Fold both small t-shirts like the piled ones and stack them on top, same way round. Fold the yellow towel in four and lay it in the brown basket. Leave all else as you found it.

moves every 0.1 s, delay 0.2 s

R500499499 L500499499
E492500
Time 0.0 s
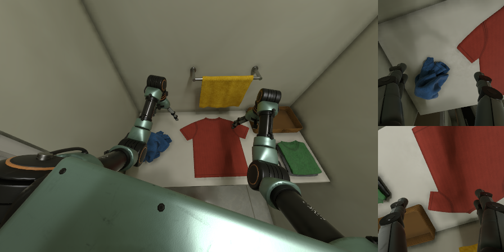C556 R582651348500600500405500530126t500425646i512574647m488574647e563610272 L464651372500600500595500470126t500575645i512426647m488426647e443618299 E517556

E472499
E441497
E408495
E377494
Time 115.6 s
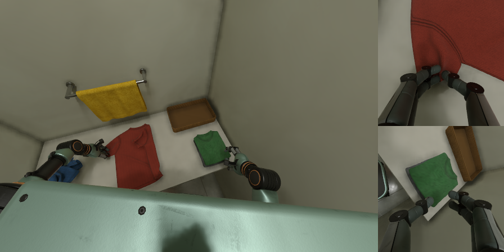C557 R549655306481576562516440579028t500477645i512522646m488522646e548619192 L367693327509595529568515428001t500509645i512492647m488491647e377599242 E505557

Lt500495500i500505500m500499500
Lt500495500i500506500
Lt500494497i500506497m500505498
Lt500482491i500516492m500516494
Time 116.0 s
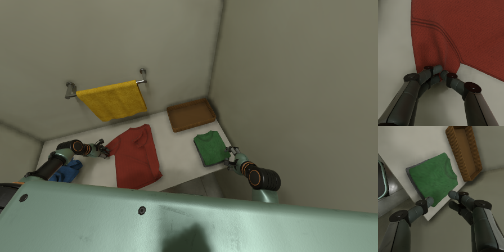C557 R549655306481576562516440579028t500477645i512522646m488522646e548619192 L367693327509595529567515428000t500507646i512495648m488491647e376599242 E505557

Lt500473482i500524485m500524488
Lt500471480i500526484m500526487
Li500525485
Lt500472481
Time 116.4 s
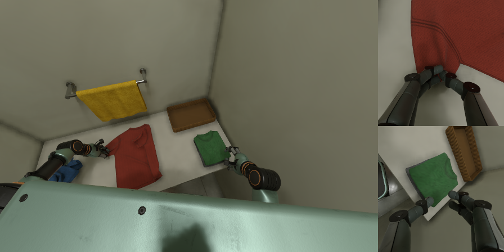C557 R549655306481576562516440579028t500477645i512522646m488522646e548619192 L367693327509595529567515428000t500505645i512496647m488492646e377599242 E505557

L502500499499501500500m500524488
L505498500496501501500
L508495503493502502500
L511490505490503503500
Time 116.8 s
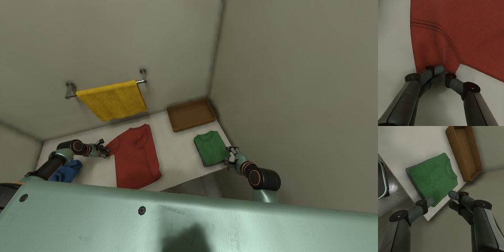C557 R549655306481576562516440579028t500477645i512522646m488522646e548619192 L368693327509596528567515427000t500505645i512498646m488492646e377599242 E505557

L512487506489505505500
L513487506489505506500
L515487506489504507500
L516487506490504508500
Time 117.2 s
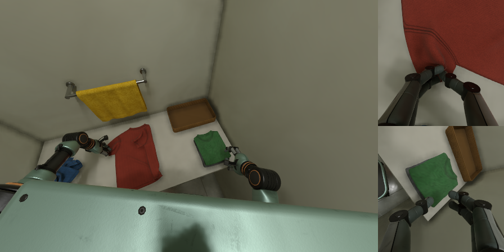C557 R549655306481576562516440579028t500477645i512522646m488522646e548619191 L372690328504599514562508422000t500505645i512498646m488492646e379602246 E505557

L516487506491505509500
L517487507492505510500
L515488505492504510500
L512490504494503507500
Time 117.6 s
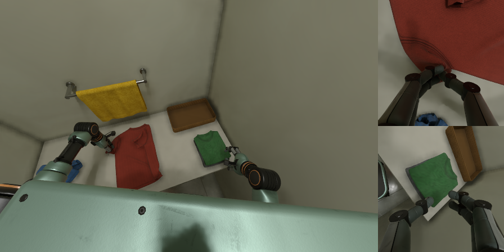C557 R549655306481576562516440579028t500477645i512522646m488522646e548619191 L378685331493600500556504418000t500504645i512498647m488492646e385608252 E505557

L508493502496502505500
hold
hold
hold
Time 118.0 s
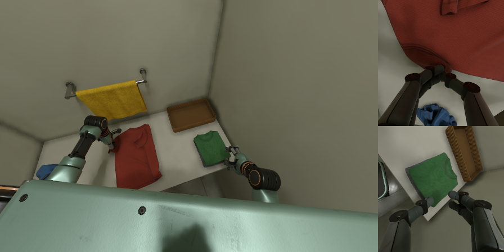C557 R549655305481576562516440579028t500477645i512522646m488522646e548619191 L382682332484598494553503415000t500504645i512497647m488492647e392613257 E505557

hold
hold
hold
hold
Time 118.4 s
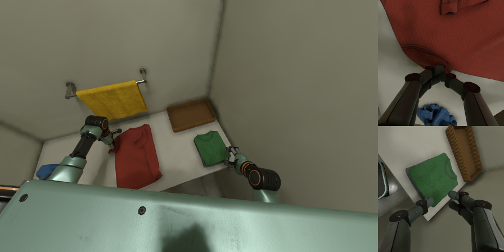C557 R549655306481576562516440579028t500477645i512522646m488522646e548619191 L382682332484598494553503415000t500504645i512498647m488492647e393614257 E505557

hold
hold
hold
hold
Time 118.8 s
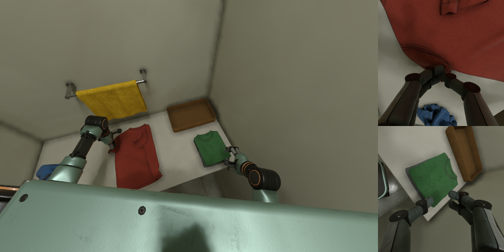C557 R549655306481576562516440579028t500477645i512522646m488522646e548619191 L382682332484598494553503415000t500504645i512498647m488492647e393614257 E505557

hold
hold
hold
hold
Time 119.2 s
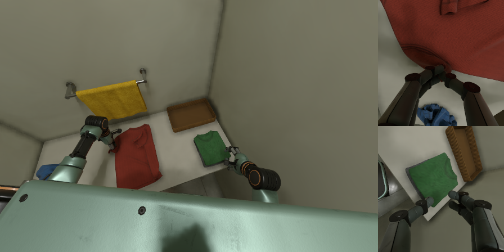C557 R549655305481576562516440579028t500477645i512522646m488522646e548619191 L382682332484598494553503415000t500504645i512498647m488492647e393614257 E505557

hold
hold
hold
hold
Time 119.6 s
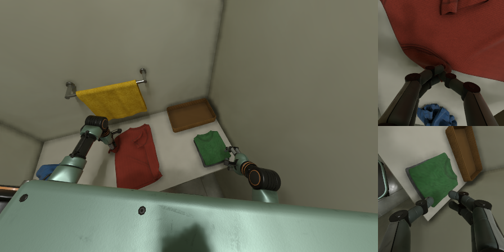C557 R549655305481576562516440579028t500477645i512522646m488522646e548619191 L382682332484598494553503415000t500504645i512498647m488492647e393614257 E505557

hold
hold
hold
hold
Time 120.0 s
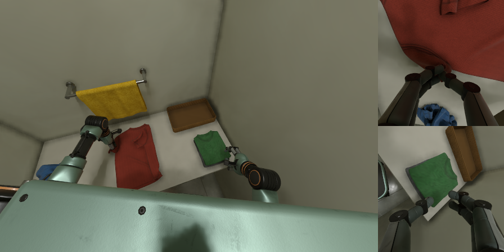C557 R549655305481576562516440579028t500477645i512522646m488522646e548619191 L382682332484598494553503415000t500504645i512498647m488492647e393614257 E505557

hold
hold
hold
hold
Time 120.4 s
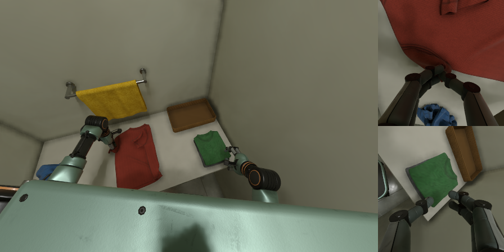C557 R549655305481576562516440579028t500477645i512522646m488522646e548619191 L382682332484598494553503415000t500504645i512498647m488492647e393614257 E505557

hold
hold
hold
hold
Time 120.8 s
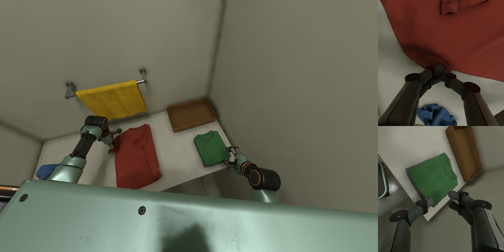C557 R549655305481576562516440579028t500477645i512522646m488522646e548619191 L382682332484598494553503415000t500504645i512498647m488492647e393614257 E505557

hold
hold
hold
hold
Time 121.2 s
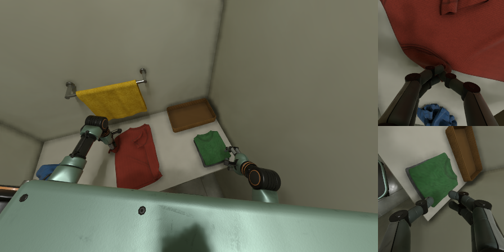C557 R549655306481576562516440579028t500477645i512522646m488522646e548619191 L382682332484598494553503415000t500504645i512498647m488492647e393614257 E505557

hold
hold
hold
hold
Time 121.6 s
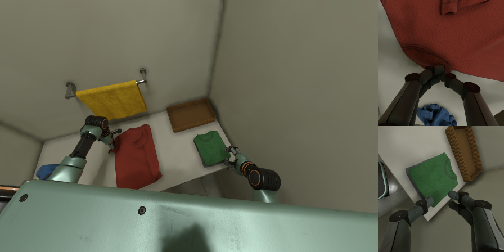C557 R549655306481576562516440579028t500477645i512522646m488522646e548619191 L382682332484598494553503415000t500504645i512498647m488492647e393614257 E505557

hold
hold
hold
hold
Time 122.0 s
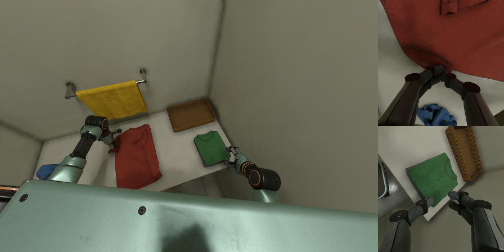C557 R549655306481576562516440579028t500477645i512522646m488522646e548619191 L382682332484598494553503415000t500504645i512498647m488492647e393614257 E505557

hold
hold
hold
hold
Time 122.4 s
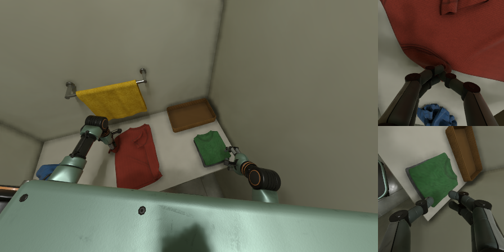C557 R549655305481576562516440579028t500477645i512522646m488522646e548619191 L382682332484598494553503415000t500504645i512498647m488492647e393614257 E505557

hold
hold
hold
hold
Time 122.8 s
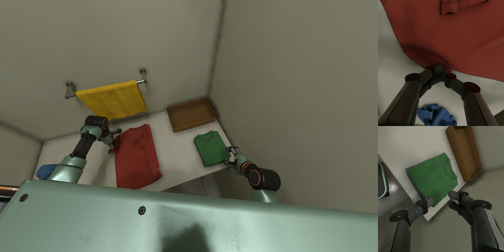C557 R549655306481576562516440579028t500477645i512522646m488522646e548619191 L382682332484598494553503415000t500504645i512498647m488492647e393614257 E505557

hold
hold
hold
hold
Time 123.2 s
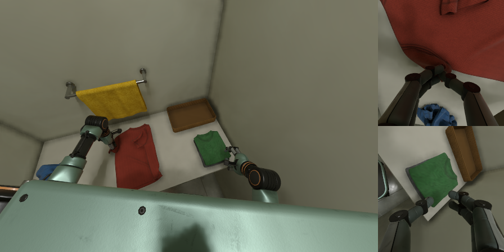C557 R549655306481576562516440579028t500477645i512522646m488522646e548619191 L382682332484598494553503415000t500504645i512498647m488492647e393614257 E505557

L505496501498501502500
L510492503497503504500
L515489505495505507500
L518487506494506509500
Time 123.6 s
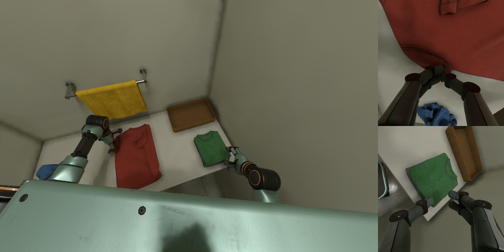C557 R549655306481576562516440579028t500477645i512522646m488522646e548619191 L383681333482598492552503415000t500504644i512498647m488492647e394614258 E505557

L521487507493507510500
L521488507493507510500
L520492506494506510500
L520494506495506511500
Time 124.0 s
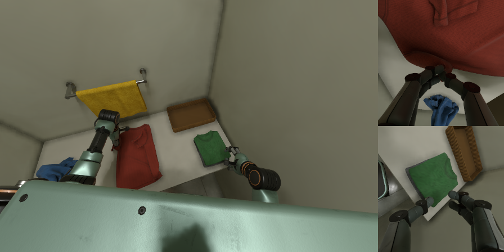C557 R549655305481576562516440579028t500477645i512522646m488522646e548619191 L389677335469594486544501410000t500504644i512498647m488492647e404619263 E505557

L520497506495506511500
L521499506495506512500t500473482
L520503506495506512500
L521505506496506512500
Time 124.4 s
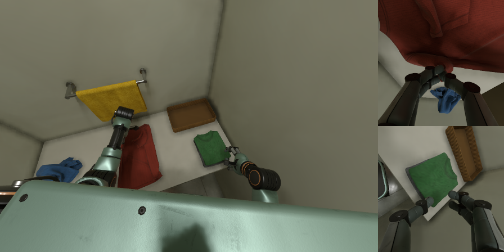C557 R549655305481576562516440579028t500477645i512522646m488522646e548619191 L397675338454587483536500407000t500504644i512498647m488492647e419624268 E505557

L520508506497505512500
L520510506497505513500
L519511506497505513500
L520512505497505512500
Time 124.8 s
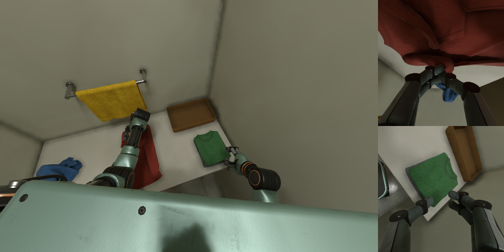C557 R549655305481576562516440579028t500477645i512522646m488522646e548619191 L405677341439577482528500404000t500504644i512498647m488492647e434625272 E505557

L515509504497504509500
L511506503498503506500
hold
hold
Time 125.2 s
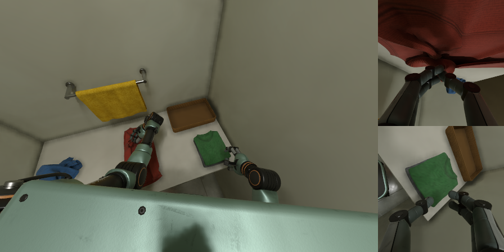C557 R549655305481576562516440579028t500477645i512522646m488522646e547619191 L411682343427566483522500403000t500504644i512498647m488492647e445624276 E505557

L500499499501500501500
hold
L500499499500500500500
hold
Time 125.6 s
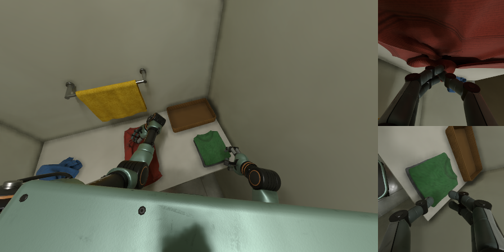C557 R549655305481576562516440579028t500477645i512522646m488522646e548619191 L413682343425564484522500402000t500504644i512498647m488492647e447623277 E505557

hold
hold
hold
hold
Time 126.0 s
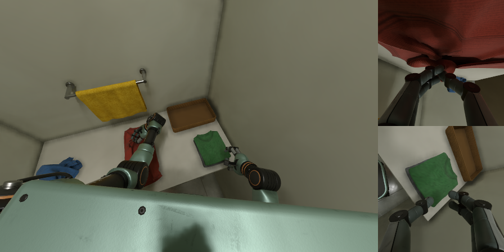C557 R549655305481576562516440579028t500477645i512522646m488522646e548619191 L412682343425564484522500402000t500504644i512498647m488492647e447623277 E505557

L499500499
hold
hold
hold
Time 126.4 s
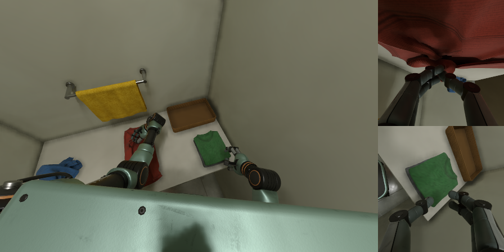C557 R549655305481576562516440579028t500477645i512522646m488522646e548619191 L412682343425564484522500402000t500504644i512498647m488492647e447623277 E505557

hold
L504500500
L509502502
L514505504500500501500
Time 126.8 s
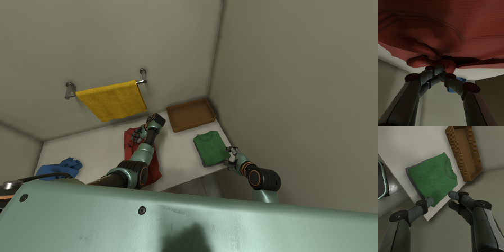C557 R549655305481576562516440579028t500477645i512522646m488522646e548619191 L412682343425564484522500402000t500504644i512498647m488492647e447623277 E505557

L517507505
L519507506499500501500
L518506506
L514505504
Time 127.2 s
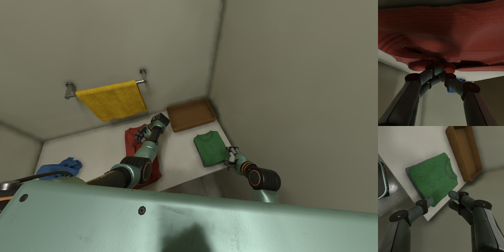C557 R549655305481576562516440579028t500477645i512522646m488522646e548619191 L418685345425564483522500402000t500504644i512498647m488492647e450621280 E505557

L510504503
L505501501
hold
hold
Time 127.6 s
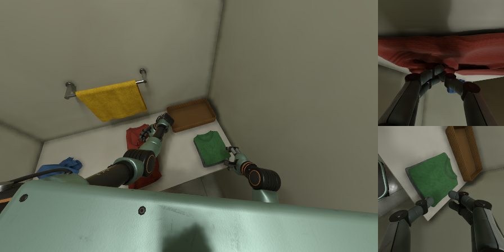C557 R549655305481576562516440579028t500477645i512522646m488522646e548619191 L423687347424563483522500402000t500504644i512498647m488492647e453617286 E505557

hold
L500499499500500501500t500477485i500520488m500521489
Lt500492494i500505495m500508495
Lt500511500i500488499m500493499
